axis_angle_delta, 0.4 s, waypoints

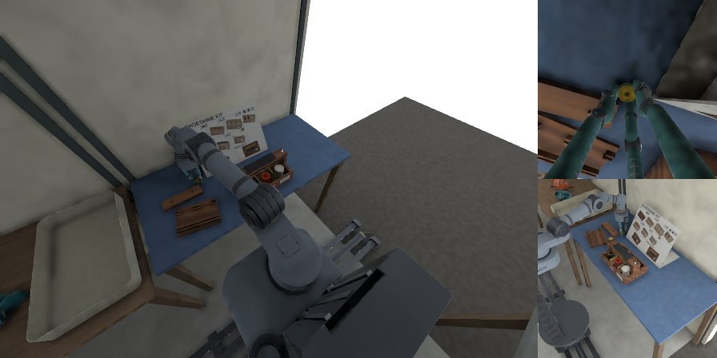R 717 92 17, 0 1 -100, 87 -48 0, 30. Base. Camera 1 125 807, 50 -36 -79, -58 -81 0

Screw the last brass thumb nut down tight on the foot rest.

position: -0.9 -2.1 6.1; rotation: 0.00 -0.04 1.00 5.1; gripper: 2.3
